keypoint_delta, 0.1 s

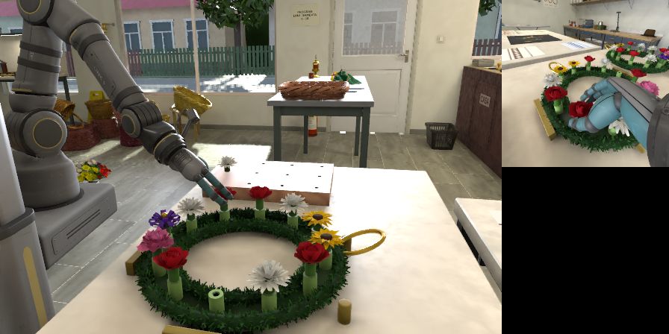R -60 268 674, 64 75 18, 28 0 -96, 39, tips 14 12 105, 18 63 105, 2 64 105. Base. Camera 317, -1 31 95, 100 3 0

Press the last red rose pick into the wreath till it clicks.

R500500500504499485495499515t502527493i500483496m501490498 B500500500
